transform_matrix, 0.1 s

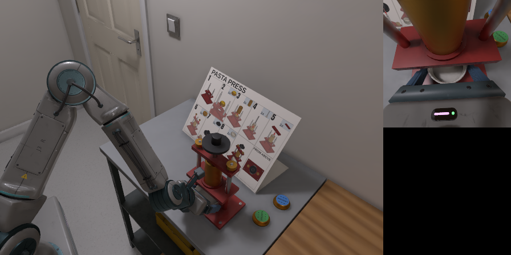R 575 -55 893, 69 13 -71, 18 -98 0, 98. Camera 240 -465 1641, 43 63 -65, 84 -55 2
matrix: 0.699 0.184 0.691 0.575 0.129 -0.983 0.131 -0.055 0.703 -0.002 -0.711 0.893; gripper: 0.098

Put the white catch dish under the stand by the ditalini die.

matrix: 0.700 0.184 0.691 0.568 0.129 -0.983 0.131 -0.056 0.703 -0.003 -0.711 0.893
